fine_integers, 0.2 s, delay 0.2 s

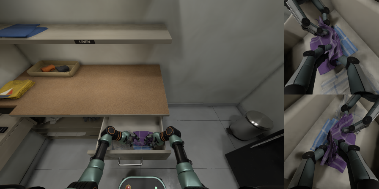R 396 -38 644, 3 64 -77, 77 48 43, 0, tips 0 -9 147, 12 7 147, -12 8 148. L 406 41 644, 3 -73 -68, -77 42 -48, 0, tips 0 6 147, 12 -7 148, -12 -7 148. Base. Head 0 48. Camera 132 0 1465, 67 0 -74, 0 -100 0
39598,-3757,64447,-11664,-24648,-9152,0,0,-945,14684,1152,659,14737,-1151,777,14778,40595,4060,64432,11352,-23709,10501,0,0,583,14682,1151,-693,14755,-1151,-690,14787,0,0,0,-6,8373

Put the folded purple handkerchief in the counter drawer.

38935,-3876,64209,-11750,-24626,-8849,0,0,1989,12946,1151,-1513,13574,-1152,-1547,13534,39942,4164,64193,11456,-23698,10171,0,0,-2320,12880,1152,1488,13570,-1151,1692,13499,2,-10,1,-6,8378
